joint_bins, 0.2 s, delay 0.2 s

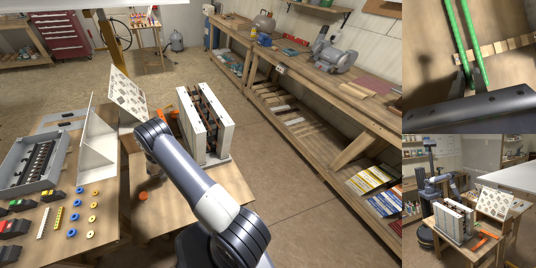R joints -25 78 77 -58 21 80, 560 159 34, 34 -18 -92, -3 -98 18, 20. Torso joints 574. Base. Head -20 47. Camera 17 127 920, 64 -24 -73, -35 -94 0

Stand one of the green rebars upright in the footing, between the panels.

129 130 126 128 128 126 46 128 128 128 128 128 128
